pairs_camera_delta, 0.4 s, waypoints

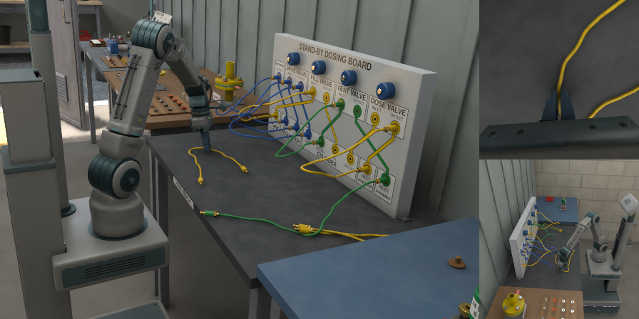R -116 -45 1673, 14 93 33, -18 35 -92, 5. Base. Camera 604, 4 -93 -37

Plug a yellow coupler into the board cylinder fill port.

position x=+0 y=+2 z=+3 rotation rx=+0.2 ry=-0.3 rz=-0.2 grip=-4 | base forward=+0 left=+0 turn_left=+0.0
